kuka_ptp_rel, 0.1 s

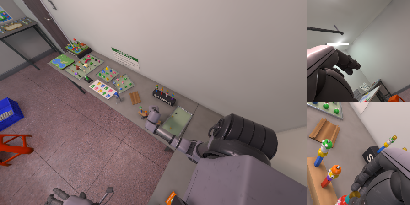R joints -7 -1 96 -31 -68 60, 410 -345 164, 0 1 -100, 60 -80 -1, 8, tips 15 36 124, 22 60 125, 5 58 125, -12 43 56, -28 40 51. L joints -26 8 136 136 31 -134, 443 258 384, 75 26 -61, -59 -16 -79, 96, tips 15 12 123, 26 -105 124, 5 -106 125, -16 -106 122, -40 -102 103. Torso joints 666. Base. Camera 197 -55 983, 28 -42 -87, -83 -55 0

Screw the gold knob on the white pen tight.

R: PTP_REL {A1 3.31, A2 -0.73, A3 -3.67, A4 -1.75, A5 -6.90, A6 10.04}
R: GRIP(0.0)
